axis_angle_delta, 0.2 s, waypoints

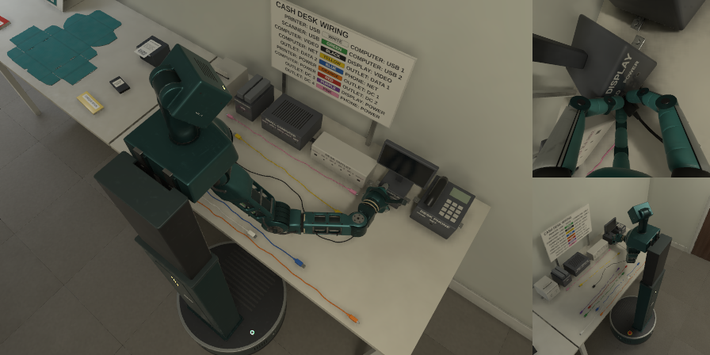R 530 -360 54, 72 2 -70, -70 1 -72, 10, tips 0 -4 145, 15 9 150, -15 9 151. Base. Camera -262 -474 1292, 41 34 -85, 62 -79 -3

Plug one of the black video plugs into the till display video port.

position: -1.4 0.1 0.0; rotation: 0.51 0.27 0.81 0.1; gripper: 0.0; thumb: 0.0 0.0 0.0; index: -1.7 -1.0 -1.0; middle: 1.8 -1.1 -1.0
base: 0.0 0.0 0.0
